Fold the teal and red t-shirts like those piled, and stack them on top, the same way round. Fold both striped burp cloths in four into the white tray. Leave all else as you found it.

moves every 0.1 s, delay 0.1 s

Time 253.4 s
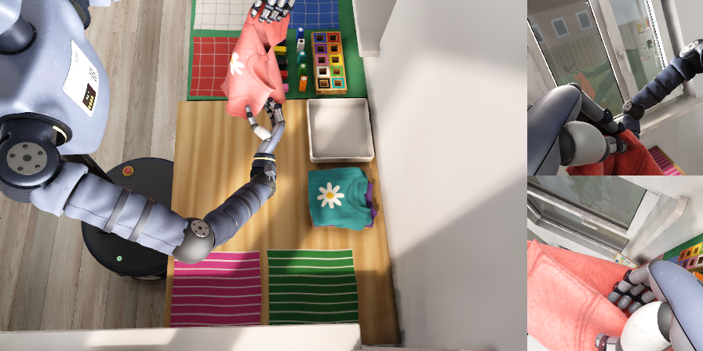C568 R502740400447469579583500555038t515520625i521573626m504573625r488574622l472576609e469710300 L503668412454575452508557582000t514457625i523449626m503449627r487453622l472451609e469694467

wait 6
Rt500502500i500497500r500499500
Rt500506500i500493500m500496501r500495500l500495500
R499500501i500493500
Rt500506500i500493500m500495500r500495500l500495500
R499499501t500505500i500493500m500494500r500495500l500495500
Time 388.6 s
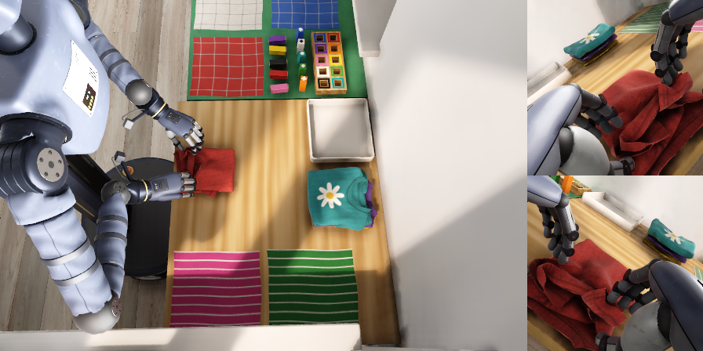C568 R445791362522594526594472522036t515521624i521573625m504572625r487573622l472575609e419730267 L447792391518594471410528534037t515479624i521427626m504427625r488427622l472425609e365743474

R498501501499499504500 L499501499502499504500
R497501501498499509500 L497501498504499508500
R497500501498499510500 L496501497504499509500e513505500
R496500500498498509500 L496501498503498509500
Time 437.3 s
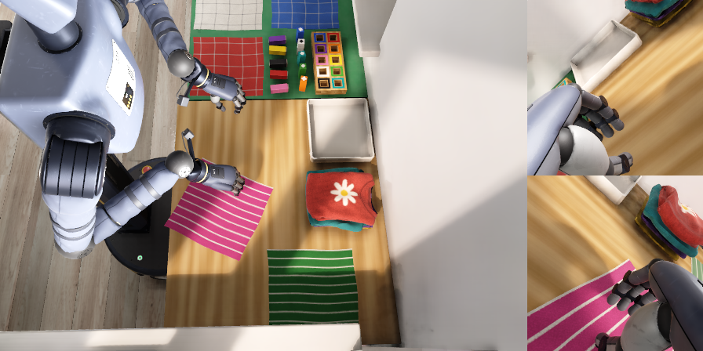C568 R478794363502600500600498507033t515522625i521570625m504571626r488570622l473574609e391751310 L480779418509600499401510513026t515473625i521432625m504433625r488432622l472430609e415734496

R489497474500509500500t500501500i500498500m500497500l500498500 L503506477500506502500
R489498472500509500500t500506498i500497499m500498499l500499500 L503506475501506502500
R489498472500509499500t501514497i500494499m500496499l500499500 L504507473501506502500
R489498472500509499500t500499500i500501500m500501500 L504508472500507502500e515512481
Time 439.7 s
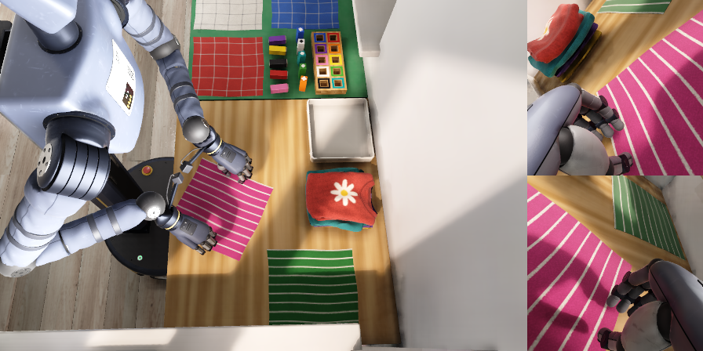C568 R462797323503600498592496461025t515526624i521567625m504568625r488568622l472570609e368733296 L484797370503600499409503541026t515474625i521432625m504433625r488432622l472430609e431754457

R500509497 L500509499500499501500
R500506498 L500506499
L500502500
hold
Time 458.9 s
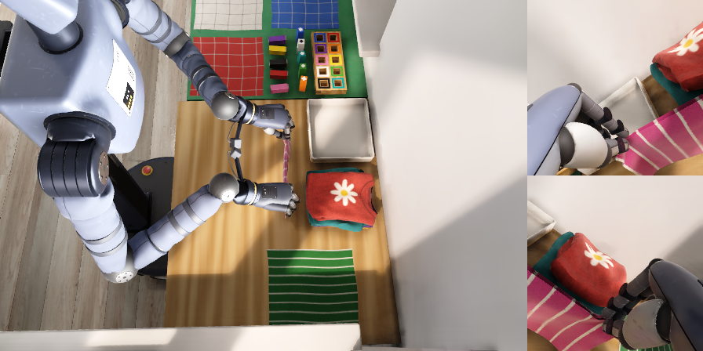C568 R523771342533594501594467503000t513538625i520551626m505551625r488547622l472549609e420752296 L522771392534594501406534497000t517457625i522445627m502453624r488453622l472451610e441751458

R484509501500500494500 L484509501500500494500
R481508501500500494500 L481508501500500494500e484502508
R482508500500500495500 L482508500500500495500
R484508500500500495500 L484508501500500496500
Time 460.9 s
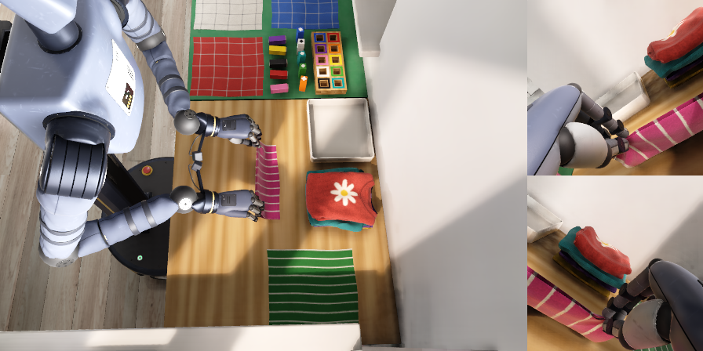C568 R501785343551586501586449503000t513538625i520551626m505551625r488547622l472549609e385747304 L499784392551586502414551498000t517457625i522445627m502453624r488453622l472451610e420753465

R486515500e485494507 L486515500
R486515500e488494504 L486514500
R485515499e490494501 L485515500
R486515499e491495501 L486515500
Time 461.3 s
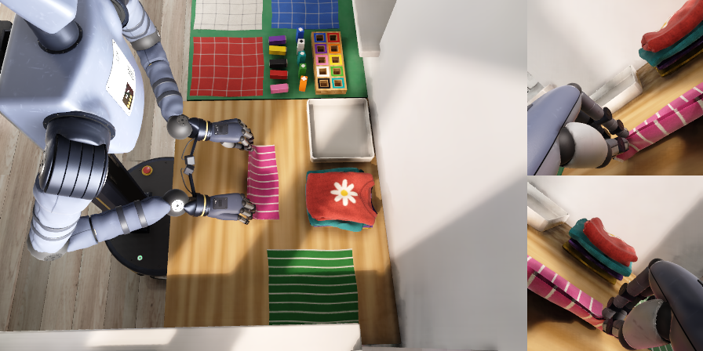C568 R494791342551586501586449503000t513538625i520551626m505551625r488547622l472549609e378745307 L493791392551586502414551497000t517457625i522445627m502453624r488453622l472451610e416753465

R487515500e492496501 L487515500
R487515500e494496500 L487515500
R490512500e495497498 L490512500
R495505499e498499499 L495505500
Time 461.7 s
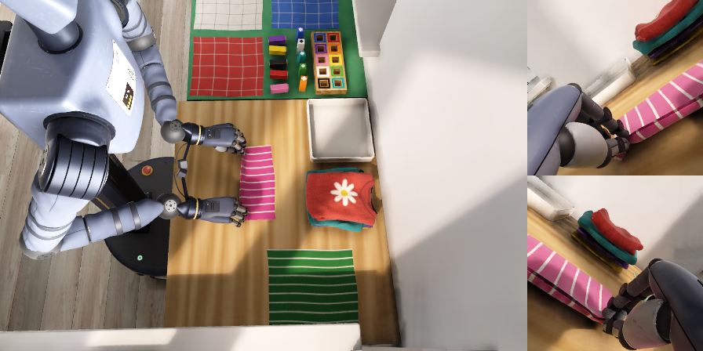C568 R489798342551586501586449503000t513538625i520551626m505551625r488547622l472549609e375743308 L487797392551586502414552498000t517457625i522445627m502453625r488453622l472451610e413753465

Re500500499
hold
hold
Rt505531486i499484493m500493496r499502500l500502501 Lt502471486i497522491m502505497r500498500l500499500
R500499500500500501500t504514494i500498498m499503499r499510501l498509502 L500500500500500501500t500490495i498505498m501495500r499494501l499493500
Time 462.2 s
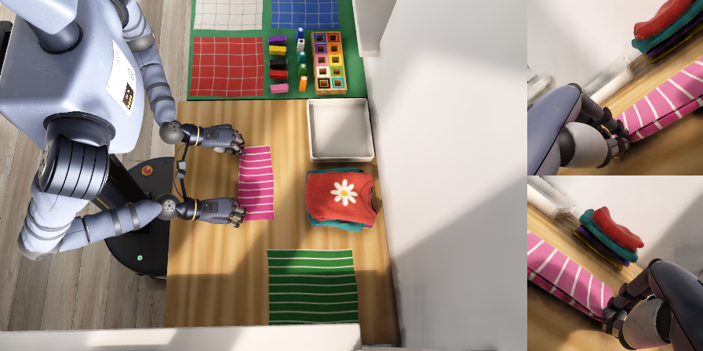C568 R488798342551586501586449503000t513538625i520551626m505551625r488547622l472549609e374742307 L487798392551586502414551498000t517457625i522444627m502453625r488453622l472451610e412753465

R500499500500500502500t502493499i500512500m499511500r500515500l499519501 L500499500500500502500t498511499i499492498m500483501r499482501l499482500
R500498500500500502500t501485500i499516500m500516500r500516500l500521500 L500498500500500503500t498520500i500489499m501484501r500480500l500481500
R500498500500500502500t501481501i500517500m500514500r501510499l502513499 L500498500t498522500i500483499m502486499r501486499
R500497501500500503500t500490501i500509500r500508500 L500498500500500502500t500512501i500492500m501491500r501493499l501493499
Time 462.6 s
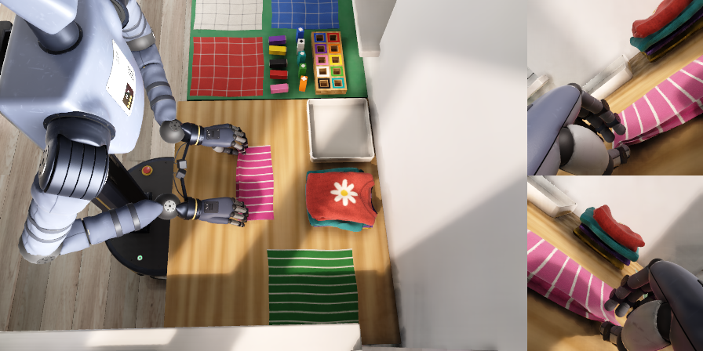C568 R488798342548587501587452503019t515530624i521564626m504565625r487564622l471569610e375742305 L487798392549587502413549498018t515469624i521435626m503437625r487434622l471432610e412753465

R500497500500500503500m500503500r500505500 L500497500500500503500t500503500i500498499m500495500
R499497500500500503500 L499496500500500503500
R499496500500500503500 L498495500500500503500
R498493500500500503500 L497494500500500503500
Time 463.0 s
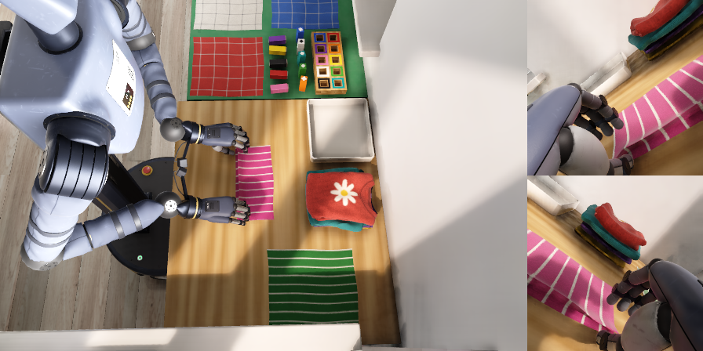C568 R488797342545590501589455503031t515524625i521570625m504570625r487570622l473572610e377742301 L486796392545589502411545498031t515476624i521430625m504431625r488430622l472428609e412753465

R496491500500500503500 L496492500500500504500
R494489500500500504500 L495489500500500504500
R493487500500500505500 L494487500500500504500
R493487500500500504500 L494487500500500504500
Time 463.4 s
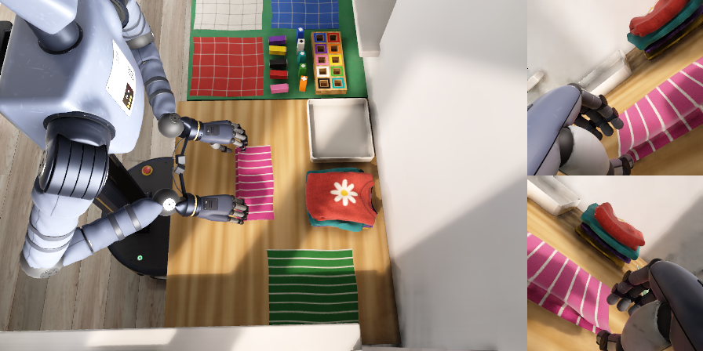C568 R485792342540592501592460503031t515524625i521570625m504570625r487570622l473572610e378741297 L484792392540592502409540498031t515476624i521430625m504431625r488430622l472428609e411753466

R496492500 L496491500
R499498500500500501500
R500500500
hold
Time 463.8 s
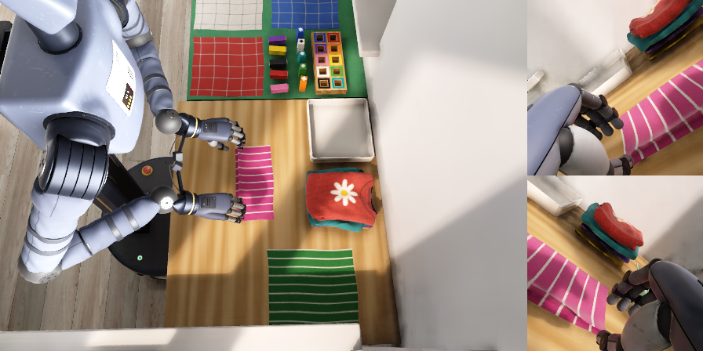C568 R484790342537593501593463503031t515524625i521570625m504570625r487570622l473572610e379740294 L483789392538593502407538498031t515476624i521430625m504431625r488430622l472428609e410753466

hold
hold
R507496489500500503500t500493500i500507500m500508501r500508500l500508500 L502499499500507503500t500504500i500496500m500496500r500496500l500496500
R515493477500500505500t500484500i500516500m500516501r500516500l500517500 L504497497500513506500e517493518
R519493473500500506500t500477500i500523500m500520501r500522500l500519498 L506497496500516507500
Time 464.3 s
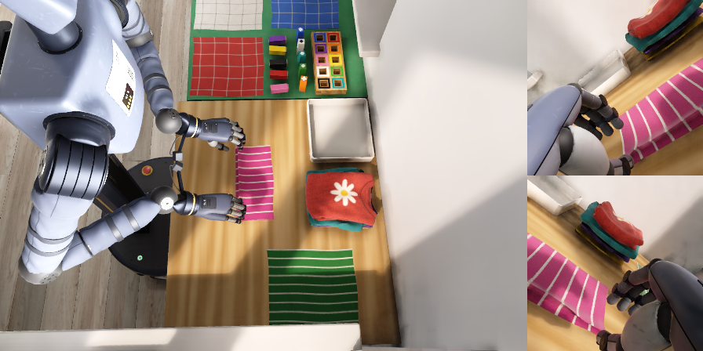C568 R485789340535594501593465503034t515522625i521572626m504572625r487572622l473574610e380740292 L483789391536593500407536501032t515477624i521429625m504430625r488429622l472427609e411752467

R519494473500500507500t500481500i500519500m500518500r500519500l500514497e530493466 L506497495501517506500
R518494474500500506500m500511499l500508497e530491467 L505497496501517506500
R517494475499500506500e528490471 L504497496501516506500
R518495477499500506500 L504498495501516505500
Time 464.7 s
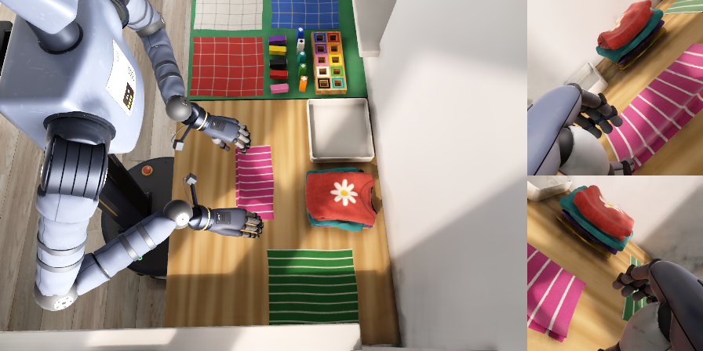C568 R493786329527596501596473503081t515499625i521596626m504595626r487596622l472594608e393737277 L485788389526596494407527524038t515480624i521426625m504427625r488426622l472424609e421749475

R519496478500500505500 L505499494502516505500
R518498478500500505500 L506499494502516505500
R518498479500500504500l500501500 L506499493502516504500
R519499480500500504500 L505500493502516503500
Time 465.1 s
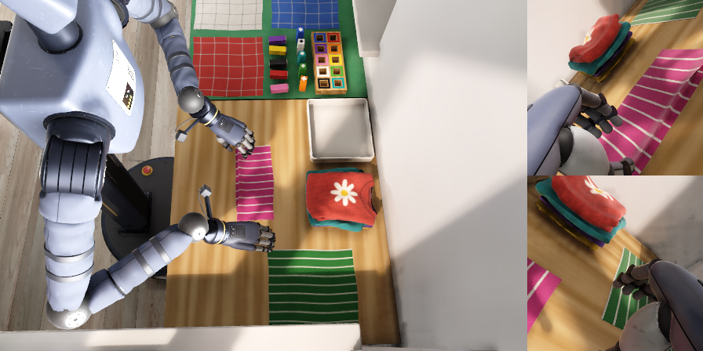C568 R500785319519598500598481503083t515498625i521596626m504596625r487597622l472597606e404733268 L486788387517598491414519547038t515480624i521426625m504427625r488426622l472424609e431744480

R519499482500500504500 L505500493502516503500
R518500482500500504500 L506501493502516504500
R518500482500500503500 L506501492502516503500
R519500482500500503500 L506501491502516503500
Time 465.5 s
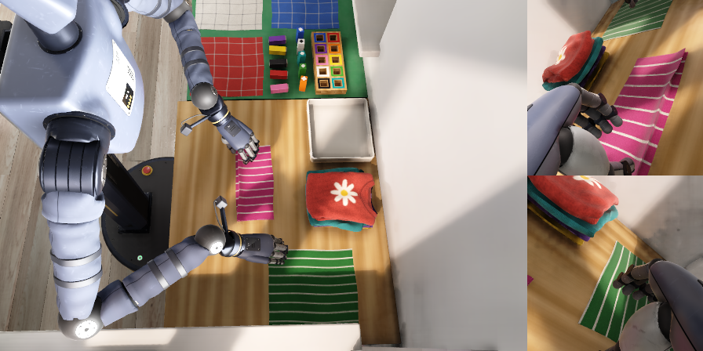C568 R508785311513599500599487503083t515498625i521596626m504596625r487597622l472596607e412729263 L489788384510599491427514567038t515480624i521426625m504427625r488426622l472424609e442740482

R519501483500500503500 L506501490503515503500
R519501484500500503500 L506502490503515502500e531485495
R519502485500500503500 L506503490502516502500
R520502485500500503500 L506503490502516502500
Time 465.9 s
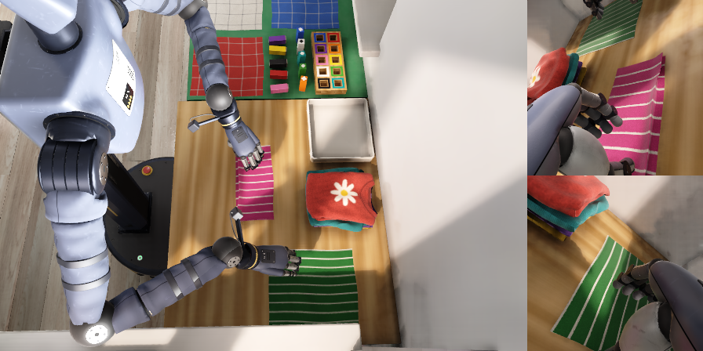C568 R516785304508600500600492503083t515498625i521596626m504596625r487597622l472596607e420726261 L491789380505600494444508582038t515480624i521426625m504427625r488426622l472424609e455734480

R520502485500500503500 L506503489502515502500
R519503486500500503500 L506503488502515501500
R519504487500500502500 L506503488502515501500
R520505488500500502500 L506504488502515501500
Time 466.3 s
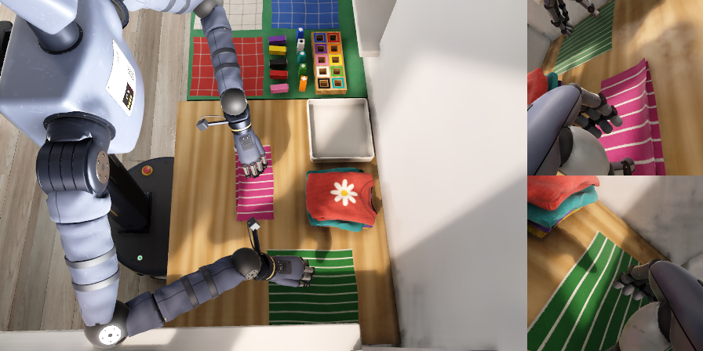C568 R525786297503600500600497503083t515498625i521596626m504596625r487597622l472596607e428725260 L493790375502600496464504593038t515480624i521426625m504427625r488426622l472424609e467728476

R520505488500500502500 L507505488502515500500
R520505489 L507505488502515500500
R519505491499500501500 L506504488502514500500
R511504495 L504503492501509500500
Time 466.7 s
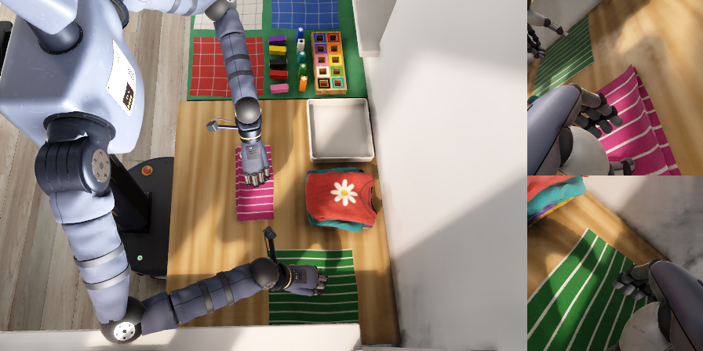C568 R533789292500600500600500503083t515498625i521596626m504596625r487597622l472596607e435726262 L496793370500600500486501599038t515480624i521426625m504427625r488426622l472424609e476722468

R503501498
hold
hold
R500500500
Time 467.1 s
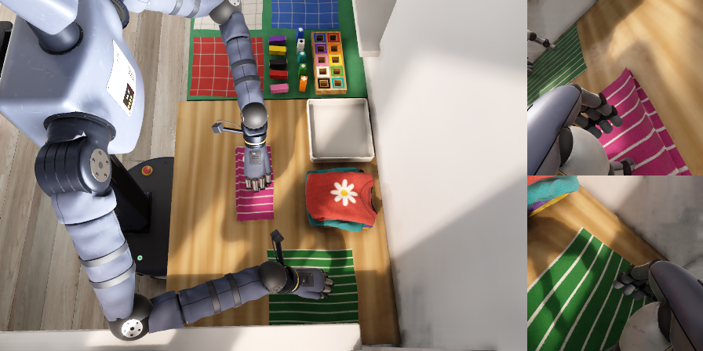C568 R536790291499600500600501503083t515498625i521596626m504596625r487597622l472596607e438727264 L497793368500600500494500600038t515480624i521426625m504427625r488426622l472424609e479721465

hold
L500502500
L500506500
L500510500
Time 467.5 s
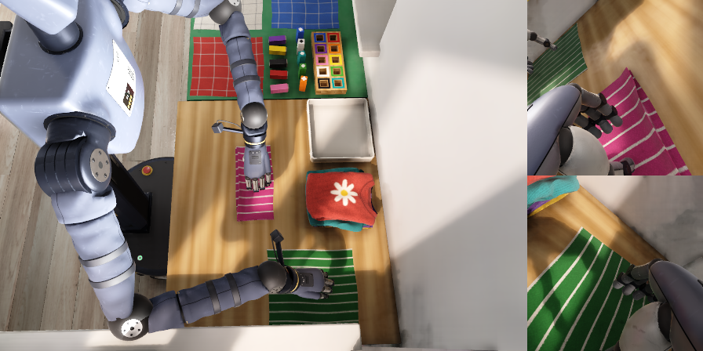C568 R536790291500600500600500503083t515498625i521596626m504596625r487597622l472596607e438727264 L497794368500600500494500600038t515480624i521426625m504427625r488426622l472424609e479721465

L500511500
L500511500
L500511500
L500508500
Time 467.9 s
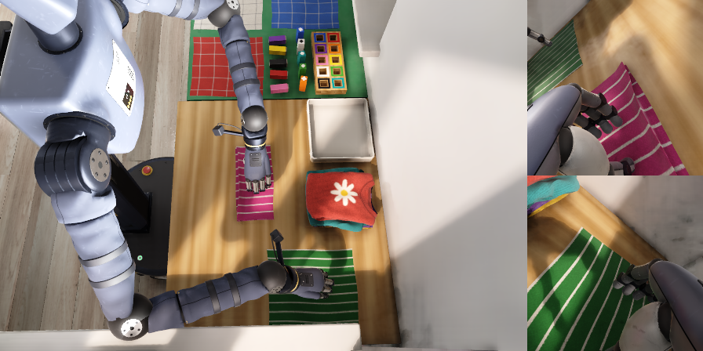C568 R536790291500600500600500503083t515498625i521596626m504596625r487597622l472596607e438727264 L498798368500600500494500600038t515480624i521426625m504427625r488426622l472424609e478723464

L500504500
hold
hold
Lt500495500i500504500m500504500r500505500l501506500
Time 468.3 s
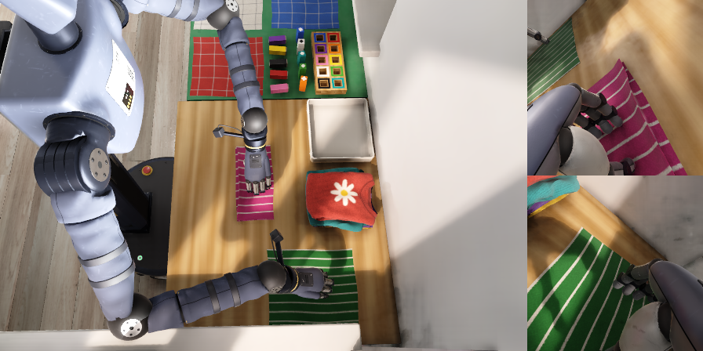C568 R536790291500600500600500503083t515498625i521596626m504596625r487597622l472596607e438727264 L498800368501600500494500600038t515480624i521427625m504427625r488426622l472424609e477723463

hold
Lt500495500m500504500r500505500l500506500
Lt500496500i500504500m500504500r500505500l500505500
Lt500496500m500504500r500505500l500505500
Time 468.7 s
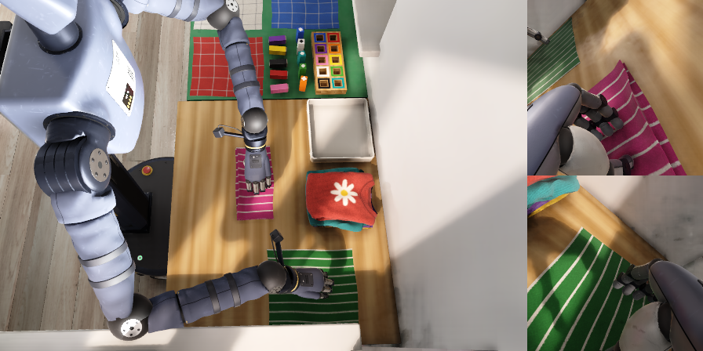C568 R536790291500600500600500503083t515498625i521596626m504596625r487597622l472596607e438727264 L498800368501600500494500600031t515476624i521430625m504431625r488432622l472431609e477723463

Lt500496500i500504500m500504500r500505500l500505500
Lt500495500i500504500m500504500r500505500l500505500
Lt500495500i500504500m500504500r500505500l500504500
Lt500495500i500504500m500504500r500505500l500504500
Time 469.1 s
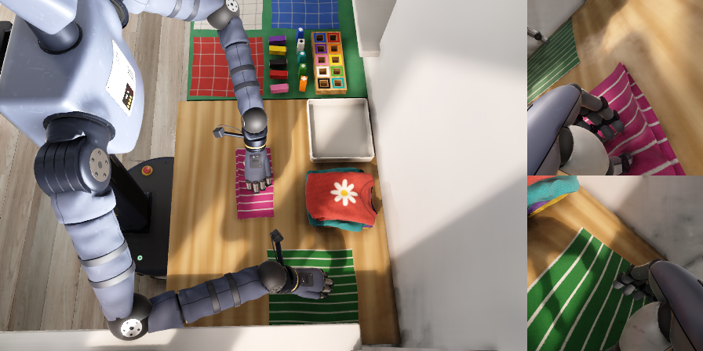C568 R536790291500600500600500503083t515498625i521596626m504596625r487597622l472596607e438727264 L498800368501600500494500600023t515473624i521435625m504436625r488439622l472437609e477723463

Lt500495500i500504500m500505500r500505500l500504500
Lt500494500i500504500m500505500r500505500l500504500
Lt500494500i500504500m500505500r500505500l500504500
Lt501493499i500504500m500505500r500505500l500505500
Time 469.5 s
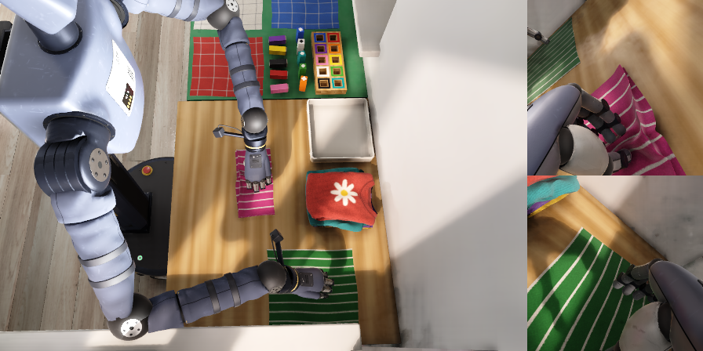C568 R536790291500600500600500503083t515498625i521596626m504596625r487597622l472596607e438727264 L498800368501600500494500600013t514469625i521440625m504441625r488445622l472442609e477723463

Lt501493499i500505500m500505500r500505500l500505500
Lt501493499i500505500m500505500r500505500l500505500
Li500505500m500505500r500504500l500505500
Lt500498500i500506500m500505500
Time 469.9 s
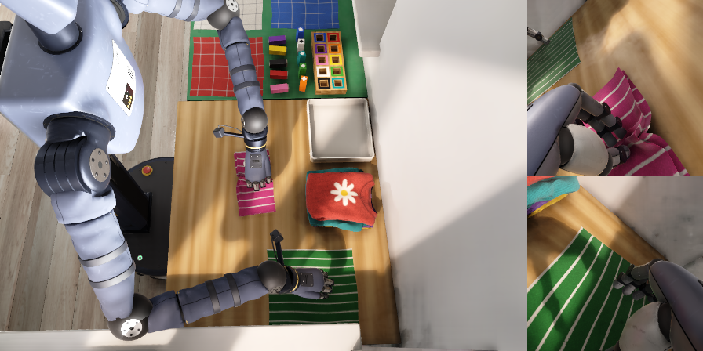C568 R536790291500600500600500503083t515498625i521596626m504596625r487597622l472596607e438727264 L498800368501600500494500600005t514465625i521444626m504447626r488451622l472448609e477723463

Li500507499m500506499
L499503501i500508498m500506499
Lt502483495i499509497m501504498
Lt503470489i498515494m501507496
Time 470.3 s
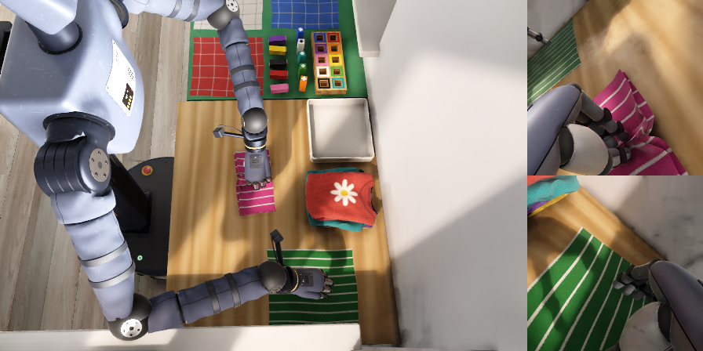C568 R536790291500600500600500503083t515498625i521596626m504596625r487597622l472596607e438727264 L498799367501600500494500600003t514467626i522448626m504450626r488453622l472451609e478723463

Lt505461482i497520491m501510494
hold
hold
hold
L499496501t505463482
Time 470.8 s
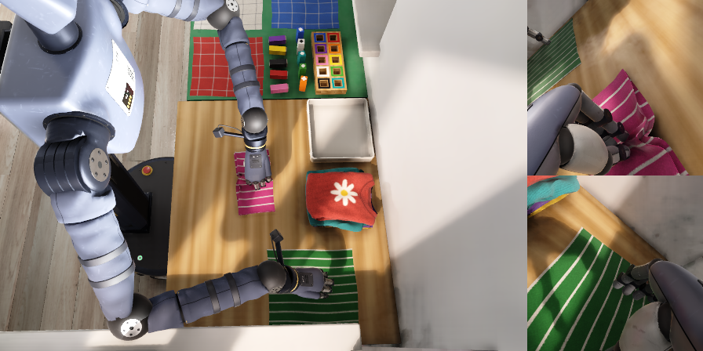C568 R536790291500600500600500503083t515498625i521596626m504596625r487597622l472596607e438727264 L498799367501600500494500600000t515464625i522449626m502449626r488453622l472451609e478723463

L499487501
L501481501
L501479501e506488505
L501478500
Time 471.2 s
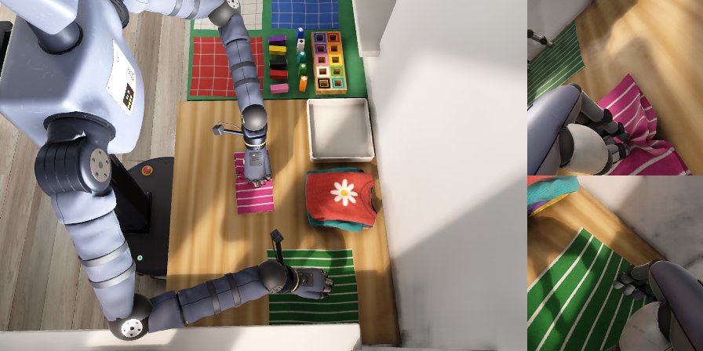C568 R536790291500600500600500503083t515498625i521596626m504596625r487597622l472596607e438727264 L498795368501600500494500600000t515463625i522449626m502449626r488453622l472451609e478722465

L501478500500499501500
L501478501500498501500
L502476501499496500500
L502476503499494500500
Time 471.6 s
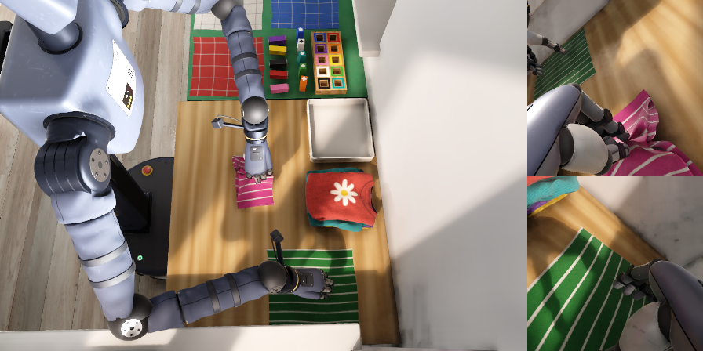C568 R536790291500600500600500503083t515498625i521596626m504596625r487597622l472596607e438727264 L498785368500600500492500600000t515463625i523448626m502449626r488453622l472451609e480717467

L502476504499492500500
L503476504499491500500
L505477505498489500500
L505480506498488499500
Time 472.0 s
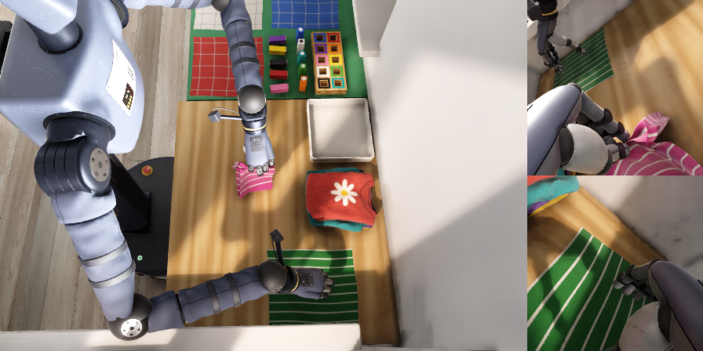C568 R536790291500600500600500503083t515498625i521596626m504596625r487597622l472596607e438727264 L499775369500600499481501598000t515463625i523449626m502449626r488453622l472451609e480715471

L505483507498488499500
L506484508498488499500
L507486509498487499500
L508487510497487499500
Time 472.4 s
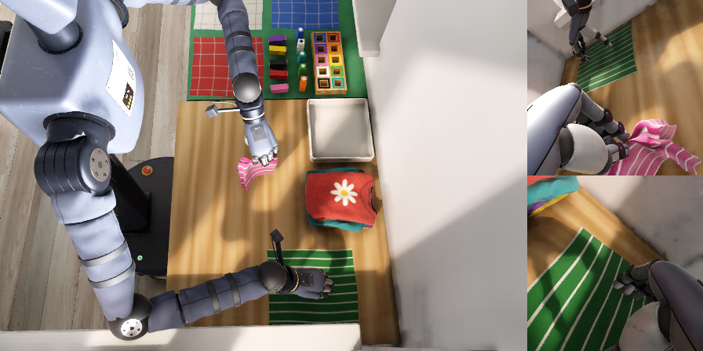C568 R536790291500600500600500503083t515498625i521596626m504596625r487597622l472596607e438727264 L502767372502600496464505593000t515463625i523448626m502449626r488453622l472451609e477714476

L509487512497487499500
L510488514498486499500
L511489514497485498500t505468484
L511490515497484497500i496522490m501504498e490503510
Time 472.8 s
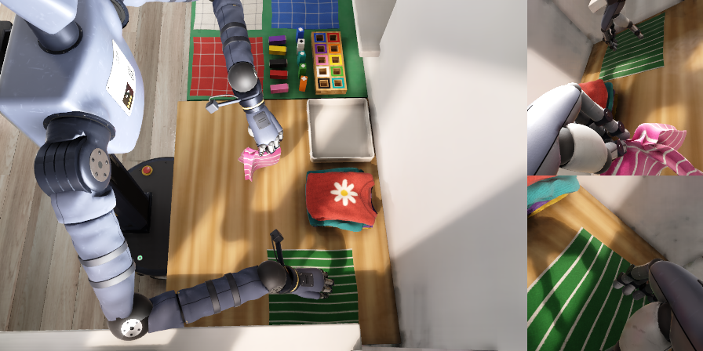C568 R536790291500600500600500503083t515498625i521596626m504596625r487597622l472596607e438727264 L506761377505600492446509584000t513458623i523447626m504456623r488453622l472451609e474716480

L512492517497483497500e490503510
L514494517497483497500
L512496516498485497500m501506497
L508497510499490498500
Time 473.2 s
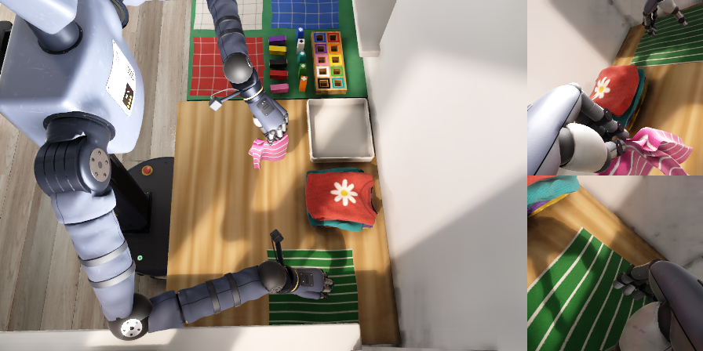C568 R536790291500600500600500503083t515498625i521596626m504596625r487597622l472596607e438727264 L511758384511599490428515567000t513457623i522446627m504455623r488453622l472451609e469717484

hold
Lt506469484
hold
Li497524489
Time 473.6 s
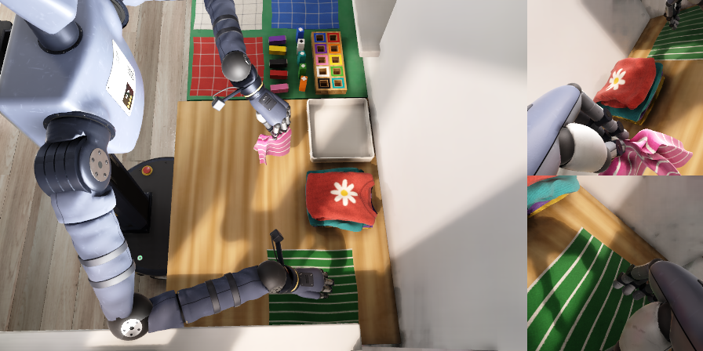C568 R536790291500600500600500503083t515498625i521596626m504596625r487597622l472596607e438727264 L513757387514598490422517561000t513457623i522446627m503456623r488453622l472451609e467719485

hold
hold
hold
hold
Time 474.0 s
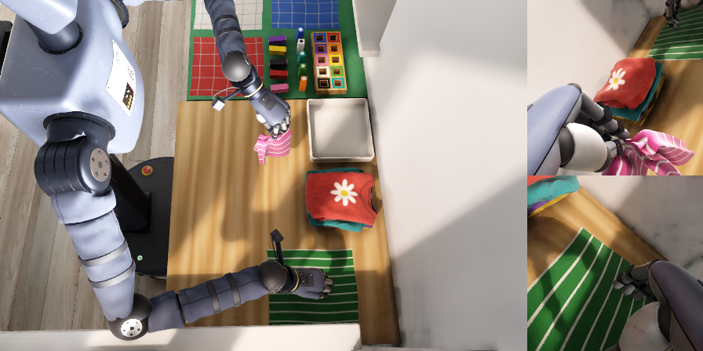C568 R536790291500600500600500503083t515498625i521596626m504596625r487597622l472596607e438727264 L513757387514599490422517561000t513457624i522446627m503456623r488453622l472451609e467719485

hold
hold
hold
hold
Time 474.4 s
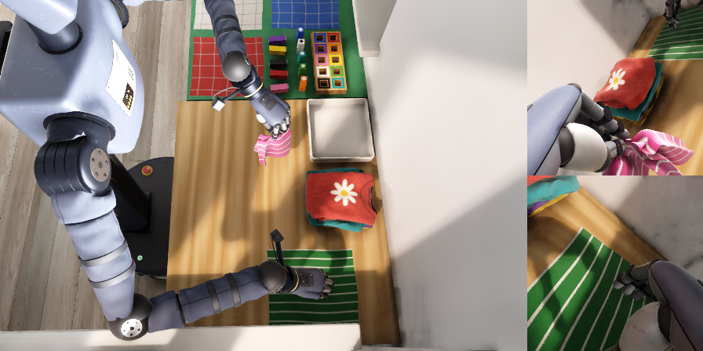C568 R536790291500600500600500503083t515498625i521596626m504596625r487597622l472596607e438727264 L513757387514599490422517561000t513457624i522446627m503456623r488453622l472451609e467719485

L507501501499493499500
L514503503499485499500
L516505503499482499500
L515506503499482498500
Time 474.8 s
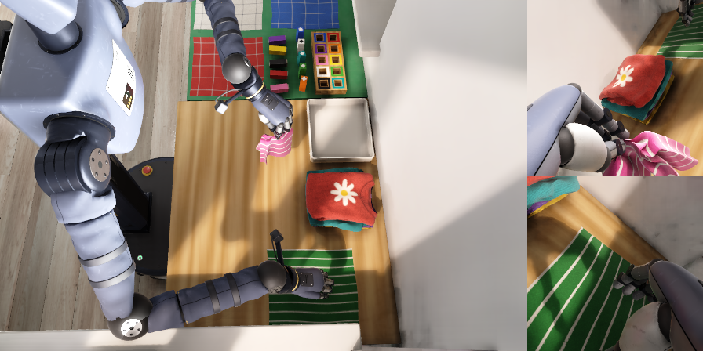C568 R536790291500600500600500503083t515498625i521596626m504596625r487597622l472596607e438727264 L516758387516598490417518552000t513457623i523446627m503456623r488453622l472451609e467721483

L512508502499482497500
L509509502499483496500
L507509502499485496500
L506510502499486496500e496512487
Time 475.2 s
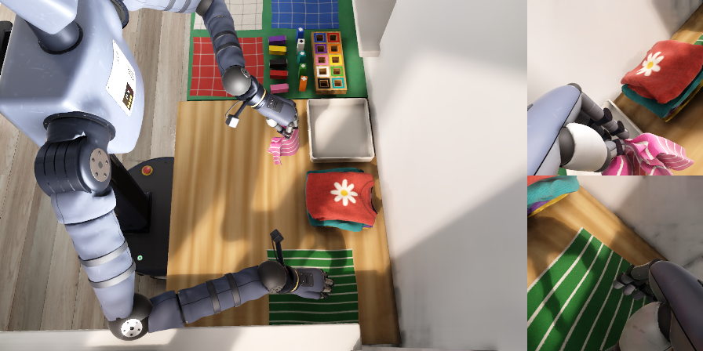C568 R536790291500600500600500503083t515498625i521596626m504596625r487597622l472596607e438727264 L522761389521597494407522528000t513457623i523446627m503456623r488453622l472451609e466728476

L504511502499487495500e496511488
L501512501500489495500
L498513500500490495500
L496515500500491494500
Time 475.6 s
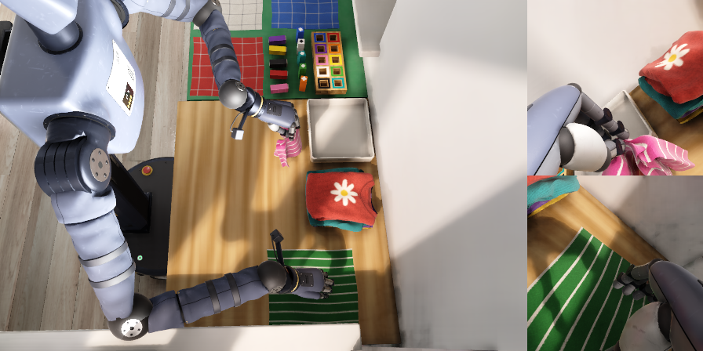C568 R536790291500600500600500503083t515498625i521596626m504596625r487597622l472596607e438727264 L524765389529596497405529510000t513456623i523446627m503456623r488453622l472451609e464733471

L493516500500493494500
L489517499500495493500
L486516499500496493500
L484514500500497494500
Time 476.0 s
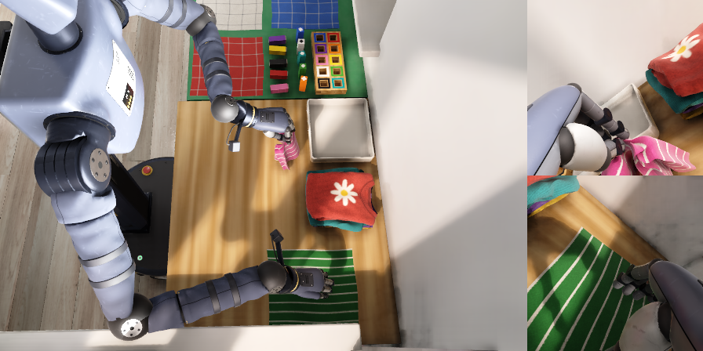C568 R536790291500600500600500503083t515498625i521596626m504596625r487597622l472596607e438727264 L522772389537593501407537500000t513456623i523446627m503456623r488453622l472451609e459739468

L483511500500499495500
L483509500500500496500e490505502
L482508500500500496500e491504502
L481507499500500496500e490505501
